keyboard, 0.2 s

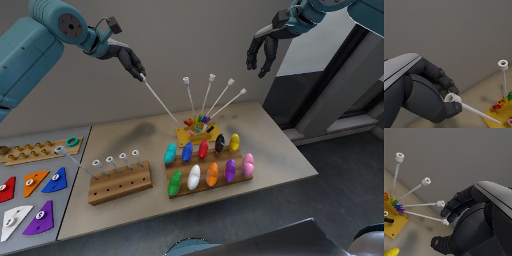R 193 203 419, 0 100 0, -22 0 97, 36, tips 15 21 124, 24 72 125, 7 73 125. L -172 243 455, 42 91 3, 12 -3 -99, 11, tips 16 -32 124, 24 -58 125, 6 -59 125. Base. Head -13 48. Camera 625, 0 74 67, 100 0 0

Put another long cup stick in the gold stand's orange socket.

L> d20 f15 w32 i1 q4 l1 x11
